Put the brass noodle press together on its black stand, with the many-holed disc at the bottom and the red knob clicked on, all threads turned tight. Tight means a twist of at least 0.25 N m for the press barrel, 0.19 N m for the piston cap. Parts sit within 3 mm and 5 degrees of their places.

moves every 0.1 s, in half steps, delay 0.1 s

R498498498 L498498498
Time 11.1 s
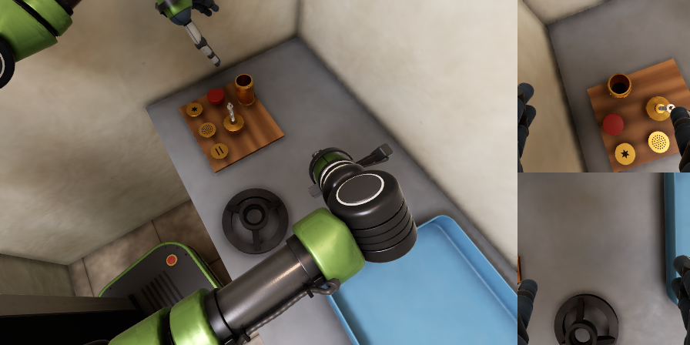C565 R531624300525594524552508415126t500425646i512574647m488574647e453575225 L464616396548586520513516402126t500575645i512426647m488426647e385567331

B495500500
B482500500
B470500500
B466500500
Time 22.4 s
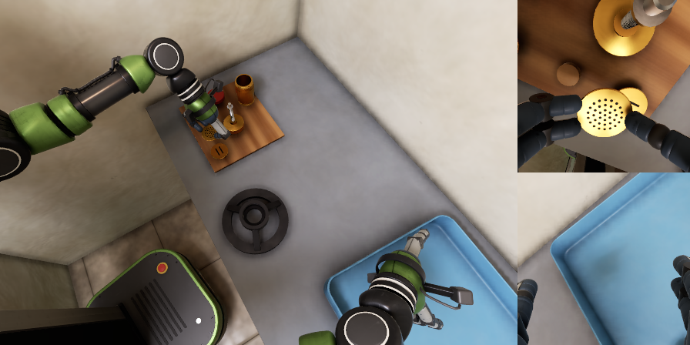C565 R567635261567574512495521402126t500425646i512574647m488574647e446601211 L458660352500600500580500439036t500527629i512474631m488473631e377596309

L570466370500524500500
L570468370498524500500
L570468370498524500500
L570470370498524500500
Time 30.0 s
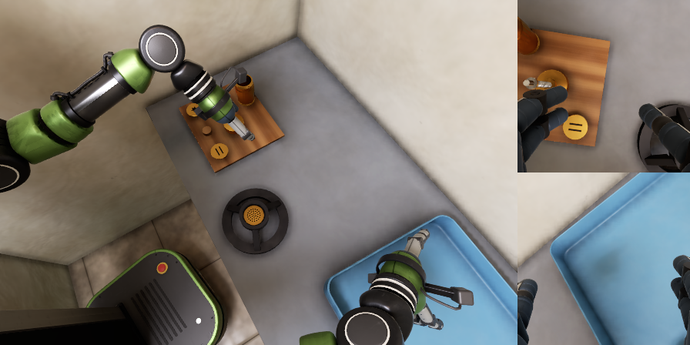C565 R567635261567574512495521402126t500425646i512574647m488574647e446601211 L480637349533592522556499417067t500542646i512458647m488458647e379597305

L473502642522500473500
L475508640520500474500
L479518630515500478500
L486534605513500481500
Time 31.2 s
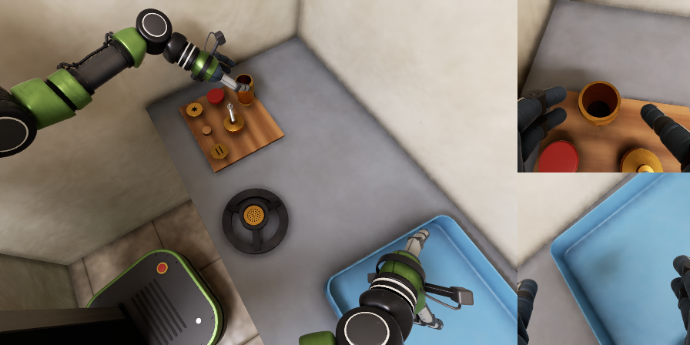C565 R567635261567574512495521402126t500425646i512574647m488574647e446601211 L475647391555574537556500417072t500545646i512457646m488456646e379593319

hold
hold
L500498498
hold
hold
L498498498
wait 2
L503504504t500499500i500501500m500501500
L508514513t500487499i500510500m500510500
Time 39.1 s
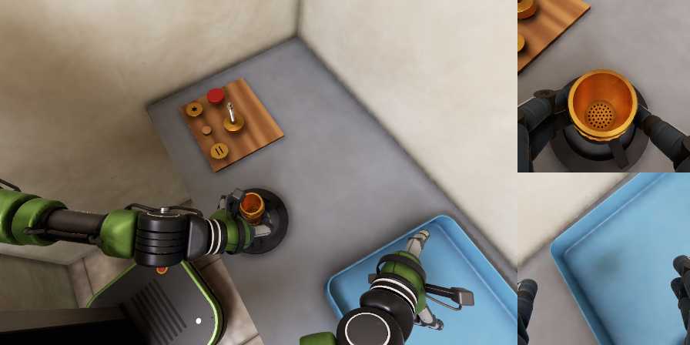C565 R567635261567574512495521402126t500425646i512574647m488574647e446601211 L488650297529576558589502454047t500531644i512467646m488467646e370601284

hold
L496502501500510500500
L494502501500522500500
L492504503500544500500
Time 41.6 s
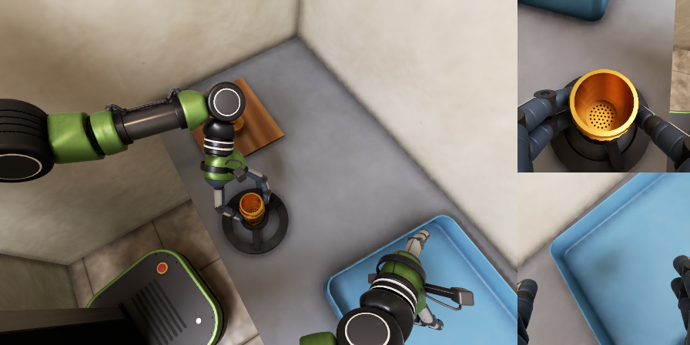C565 R567635261567574512495521402126t500425646i512574647m488574647e446601211 L487650299543576452424502435049t500533644i512467646m488467646e398588306

L493502493504438497500t500502500i500496500m500496500
L491500489507408493500t500502500i500496500m500496500
L492498487508384489500i500498500
L492496485506374487500t500501500
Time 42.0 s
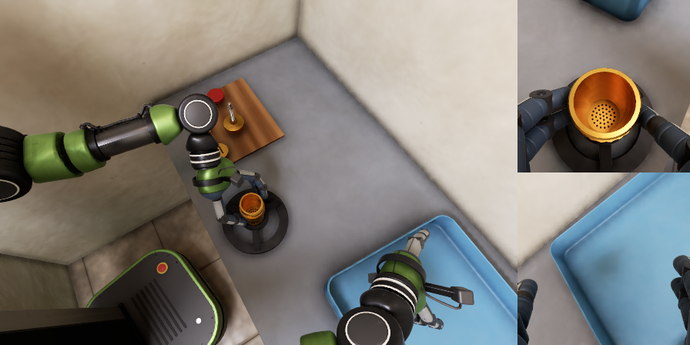C565 R567635262567574512495521402126t500425646i512574647m488574647e446601211 L487651299559577475455506411057t500536644i512463646m488463646e384596299

L494496487504372482500
L497498490502376482500t500501500
L499496492503394480500t500502501
L503496492500414482500
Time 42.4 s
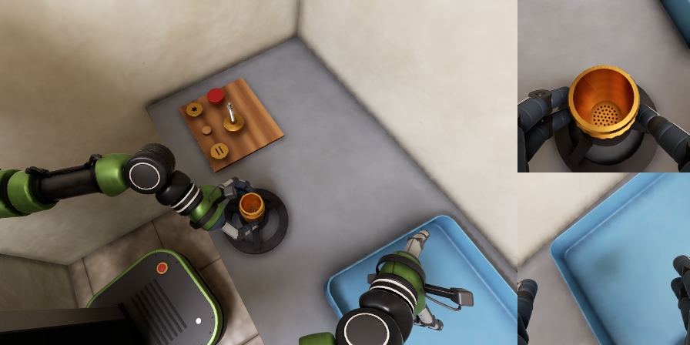C565 R567635261567574512495521402126t500425646i512574647m488574647e446601211 L486651298563571532536509407059t500538645i512462646m488462646e359603287

L503496492502430484500
L503498492500436486500
L501498492500438486500
L503498494500436486500
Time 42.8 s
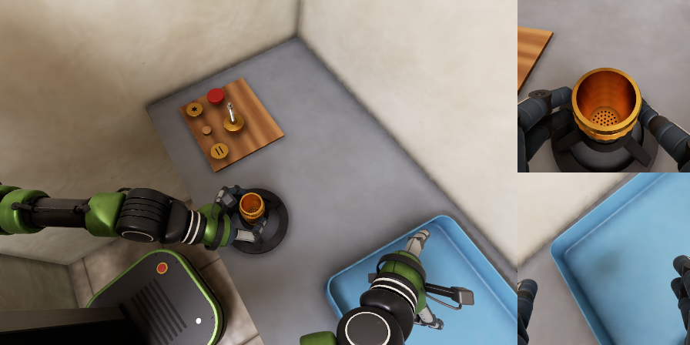C565 R567635261567574512495521402126t500425646i512574647m488574647e446600211 L487650298553566554567506426060t500539645i512462646m488462646e359603286

L503496494500438486500
L503496496499456490500
L500496500499476494500
hold
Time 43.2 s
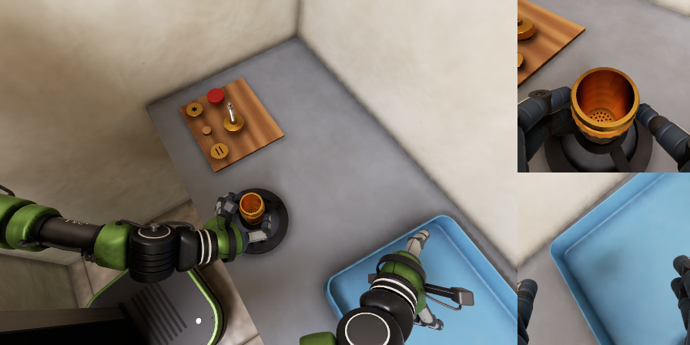C565 R567635261567574512495521402126t500425646i512574647m488574647e446601211 L487650297538563568587501451060t500539645i512462646m488462646e366602283

hold
hold
Lt500497500i500503500m500503500
L498498500500502500500t500495500i500505500m500505500
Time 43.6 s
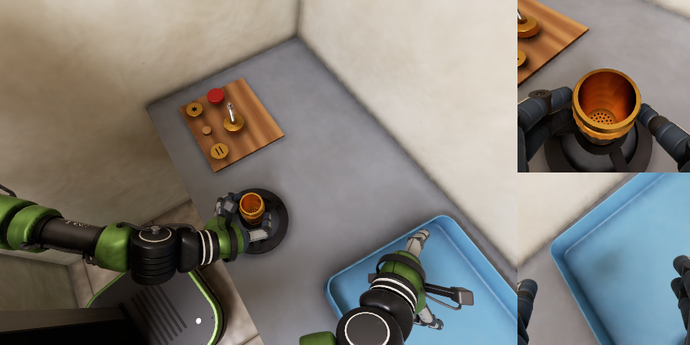C565 R567635261567574512495521402126t500425646i512574647m488574647e446601211 L487650297537563568588500453059t500538645i512463646m488463646e367602283

L498500500500508500500t500495500
L496500501500516500500t500496500
L494502503500528500500t500484496i500512498m500512498
L493502505500542500500t500473491i500521495m500521495
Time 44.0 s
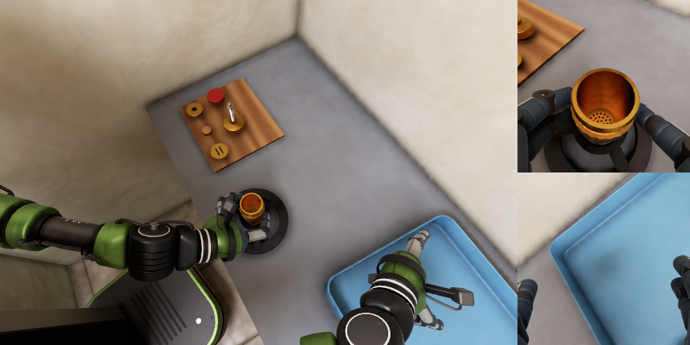C565 R567635261567574512495521402126t500425646i512574647m488574647e446601211 L487650297542563565584500446051t500534645i512467646m488467646e364602284

L493500505500550500500t500471489i500523494m500523494
L493500507500554500500t500475492i500520495m500520495
L493500507500554498500t500479494i500517496m500517496
L493500507500558498500t500481495i500515497m500515497
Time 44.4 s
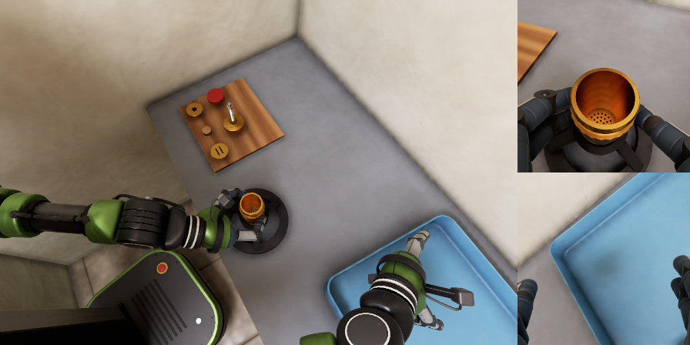C565 R567635261567574512495521402126t500425646i512574647m488574647e446601211 L487650298559564549564501423049t500533644i512467646m488467646e357603286

L493500507500562498500t500482495i500514497m500514497
L495500507500564500500t500482496
L495500507498566500500
L497500510498580500500t500481495
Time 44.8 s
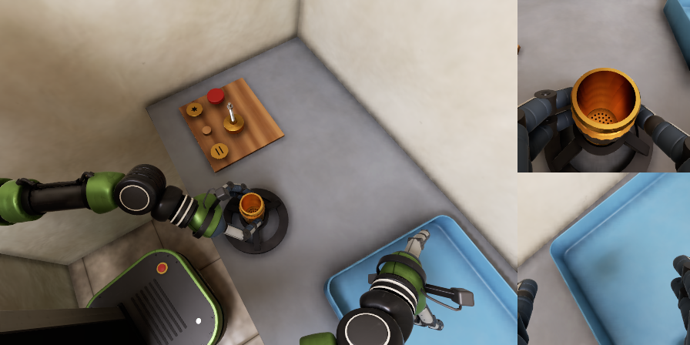C565 R567635261567574512495521402126t500425646i512574647m488574647e446600211 L487650298572563528536501407049t500534644i512468646m488467646e355603287

L499500510498600500500
L498500512500618500500
L500500512500628500500
L502500512500626500500t500480495i500516497m500515497
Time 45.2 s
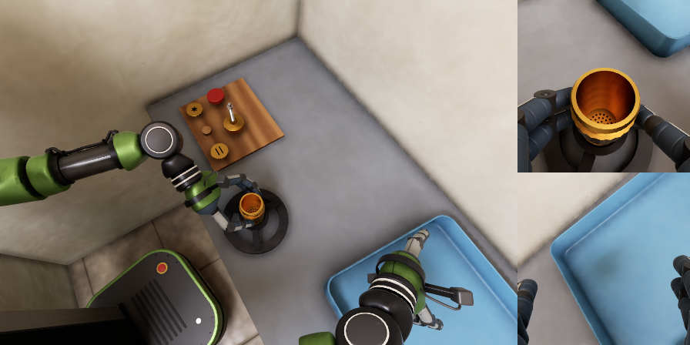C565 R567635261567574512495521402126t500425646i512574647m488574647e446600211 L487651298576563483478501403049t500533644i512467646m488467646e366602292

L503500510498612502500
L503498508499594504500
L501498506499566504500
hold
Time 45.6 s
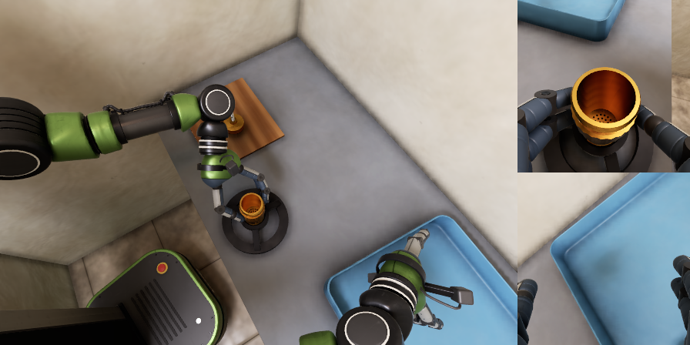C565 R567635261567574512495521402126t500425646i512574647m488574647e446601211 L487651299551562440424501436049t500533644i512468646m488467646e395590307

L498498502502514502500
hold
L496498499
hold
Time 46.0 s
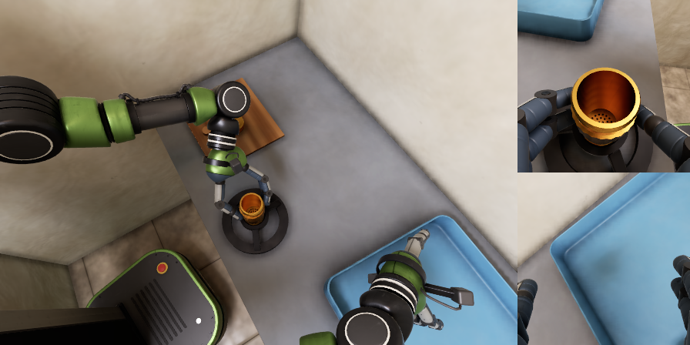C565 R567635261567574512495521402126t500425646i512574647m488574647e446601211 L487651299544562436417501444049t500533644i512468646m488467646e404583311

Lt500481496i500515497
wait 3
Li500514497m500514498
hold
Lt500482496m500513498
hold
Lt500483496i500513497
hold
Lt500488498i500509499m500509499
Lt500497500i500503500m500503500
L496500499500496500500t500501500i500499500m500499500
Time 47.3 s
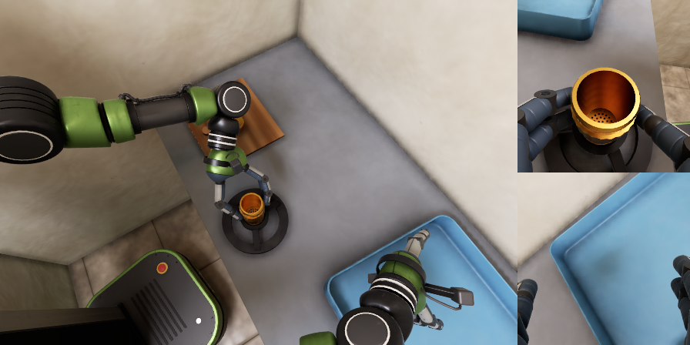C565 R567635261567574512495521402126t500425646i512574647m488574647e446601211 L487650299544563436417500444050t500534645i512467646m488467646e404583311

L494500497500484500500t500502500i500498500m500498500
L493500495500466500500t500503500i500497500m500497500
L493500493500440500500m500497500
L491498493500418498500i500498500
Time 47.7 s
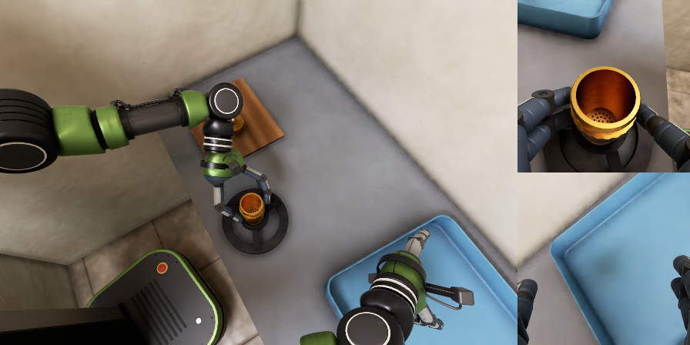C565 R567635261567574512495521402126t500425646i512574647m488574647e446601211 L487651299554564445428500430056t500537645i512464646m488464646e394590307

L491496489498398498500t500501500i500498500
L492494487498384498500t500501500
L494496487498376498500
L495496489500376498500
